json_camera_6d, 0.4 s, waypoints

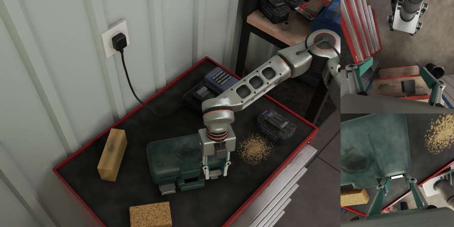R 146 186 1177, 6 72 69, 98 -17 9, 45. L 331 439 648, 3 62 79, 42 70 -57, 144. Camera 1109, -3 -62 -78
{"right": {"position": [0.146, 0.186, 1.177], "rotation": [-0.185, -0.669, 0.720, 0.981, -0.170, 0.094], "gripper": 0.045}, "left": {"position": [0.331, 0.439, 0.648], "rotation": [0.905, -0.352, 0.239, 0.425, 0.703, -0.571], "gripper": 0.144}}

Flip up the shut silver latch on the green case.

{"right": {"position": [0.147, 0.192, 1.177], "rotation": [-0.193, -0.764, 0.616, 0.981, -0.173, 0.094], "gripper": 0.059}, "left": {"position": [0.331, 0.438, 0.648], "rotation": [0.905, -0.353, 0.239, 0.425, 0.703, -0.571], "gripper": 0.144}}
